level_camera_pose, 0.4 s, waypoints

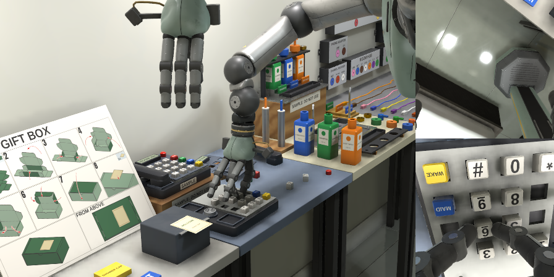R 58 691 1656, -8 99 -12, -60 -15 -79, 13, tips 0 -17 145, 23 93 136, 0 14 147, -23 93 136. L -39 272 1099, 0 100 0, 16 0 99, 126, tips 0 76 145, 23 -74 147, 0 -74 147, -23 -74 147. Base. Camera 743, -1 31 95, 100 3 0
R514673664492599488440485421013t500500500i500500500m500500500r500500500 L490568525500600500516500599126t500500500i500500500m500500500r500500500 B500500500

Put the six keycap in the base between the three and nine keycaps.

R514673664492599488440485421015t500499500m500501500
